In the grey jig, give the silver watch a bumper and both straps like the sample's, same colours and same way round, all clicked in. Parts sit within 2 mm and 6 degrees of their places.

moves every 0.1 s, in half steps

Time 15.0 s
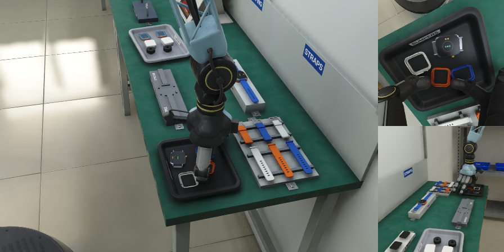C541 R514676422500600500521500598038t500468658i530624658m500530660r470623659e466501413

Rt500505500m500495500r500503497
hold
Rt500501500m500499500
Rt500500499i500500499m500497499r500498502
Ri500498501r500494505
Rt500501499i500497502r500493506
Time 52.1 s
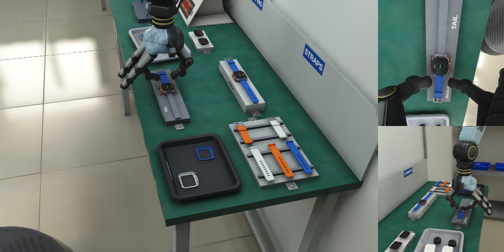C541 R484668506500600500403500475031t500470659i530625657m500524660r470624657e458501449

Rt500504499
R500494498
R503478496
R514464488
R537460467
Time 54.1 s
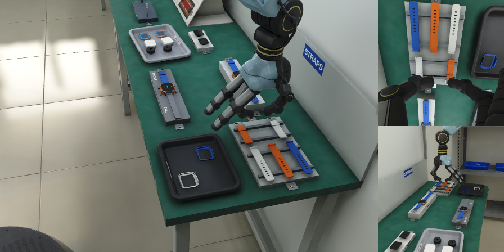C541 R549659449500600500403499474026t500474658i530625657m500524660r470624657e474517400

R584502426
R582508427
R574516436
R560524450
R535530471
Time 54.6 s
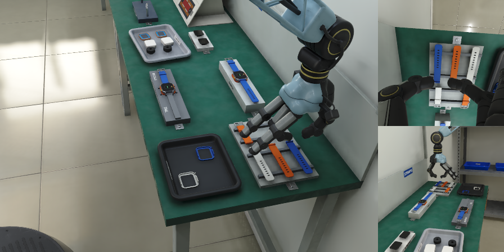C541 R569662431499600500403499474026t500474658i530625657m500524660r470624657e479532393

R514526488
R502514498
R500504500
hold
hold
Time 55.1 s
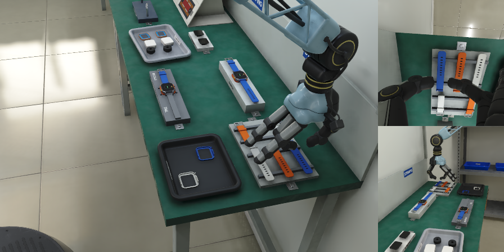C541 R571666430500600500403500475026t500474658i530625657m500524660r470624657e480535393

R500510502
R498522502
R498534502500502500500
R500536502
R500530502
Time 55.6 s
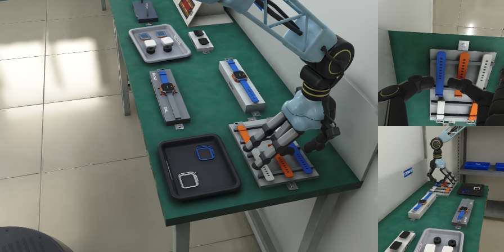C541 R571672430500600500403500475026t500474658i530625657m500524660r470624657e481539394

R500520500
hold
hold
R500500500
hold
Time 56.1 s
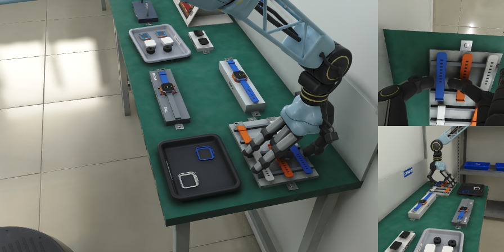C541 R571675430500600500403500475026t500474658i530625657m500524660r470624657e482541394

Rm500498500
Rt500504500m500495500
Rt500507500m500495500
Rt500504500m500495500
Rt500504500m500495500
Rt500503500m500495500
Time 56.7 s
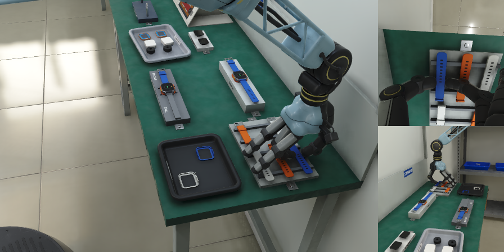C541 R571675430500600500403500475015t500479658i530625657m500518660r470624657e482541394

hold
Rt500499499m500499499
Rt500501498i500497503m500496497r500497502
Ri500493506r500493506
Rt500502499m500496499r500493506
Ri500493506r500493506
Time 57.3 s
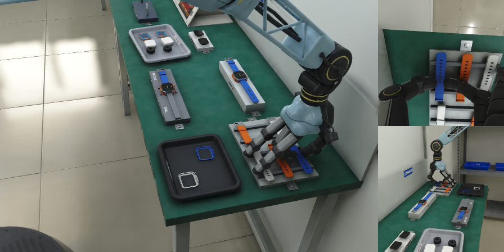C541 R571675430500600500403500475012t500480657i530620661m500515659r470621660e482541394

R500500500i500492506r500492506
Rt500503499m500496498r500492506
Ri500496503r500492506
R502500500i500495504r500492506
R502486500i500494504
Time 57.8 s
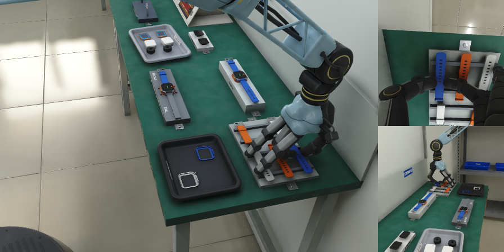C541 R571674430499600499403499476011t500480658i530616664m500514660r470617664e482541395

R498468502i500496503r500492505
R482446511i500499500r500493504
R462434523i500498501r500495503
R439442539
R420462551i500496503r500498502
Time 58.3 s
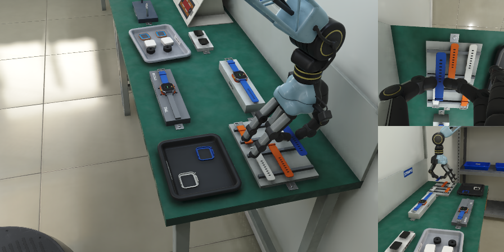C541 R564662435501600500403501476011t500480658i530610668m500515660r470607670e477526394

R408482557
R406492559
R406498559502502502500i500499500r500499500
R406498561i500501499r500500499
R406500559
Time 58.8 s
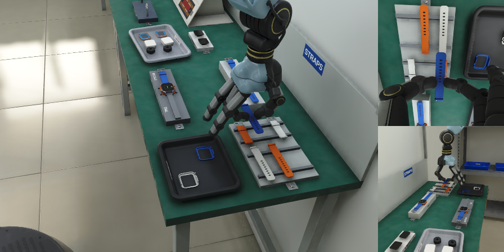C541 R539659450501600500403501476011t500480658i530607670m500515660r470605671e471509401

R406500561i500498501
R406500559
R406500559
R406500561
R406500561
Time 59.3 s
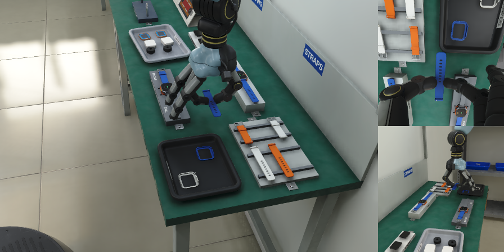C541 R517659464501600500403501476011t500480658i530606671m500515660r470606670e464499414

R406504559
R408512557
R422528551
R437540539
R464542523
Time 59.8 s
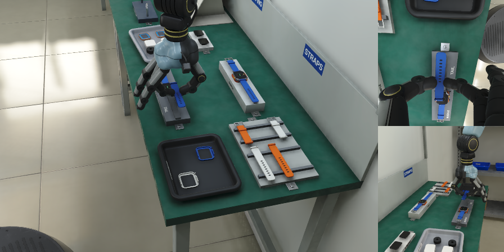C541 R493665479500600500403500476011t500480658i530605671m500515660r470606670e460495430

R485536508
R498520502
R500508500
hold
hold
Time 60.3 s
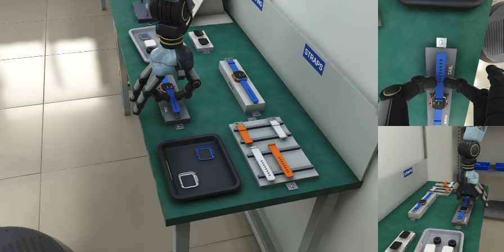C541 R491670481500600500403500476011t500480658i530605671m500515660r470606670e462498433

R500508500
R500514500
R500516500
R500512500
hold
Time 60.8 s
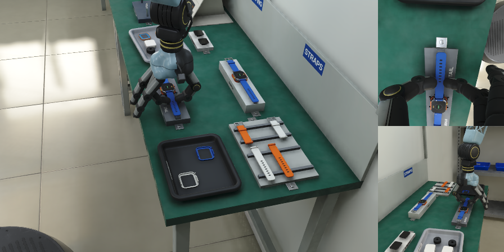C541 R491673481500600500403500476011t500480658i530605671m500515660r470606670e463500434

R500502500
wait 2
Rt500501500m500498499
Rt500500499m500499500
Rt500499500m500501500
hold
Rt500498500m500502500
